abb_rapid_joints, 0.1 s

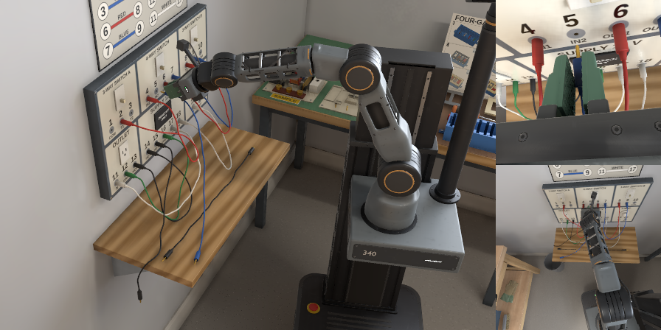R joints 93 20 85 -31 21 -143, -10 -628 341, -23 -81 -54, -96 28 -1, 11. Torso joints 466. Base. Camera 1388 -236 1213, -78 -10 -62, -15 99 3
MoveAbsJ [93.1,19.9,84.6,-31.2,21.5,-143.0], vmax, fine, tool0;
g_MoveTo 11.0;
Set_torso [465.8];
Set_base [0.0,0.0,0.0];

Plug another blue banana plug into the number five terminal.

MoveAbsJ [93.2,20.3,84.4,-31.4,21.4,-142.7], vmax, fine, tool0;
g_MoveTo 0.1;
Set_base [-0.1,0.0,0.0];
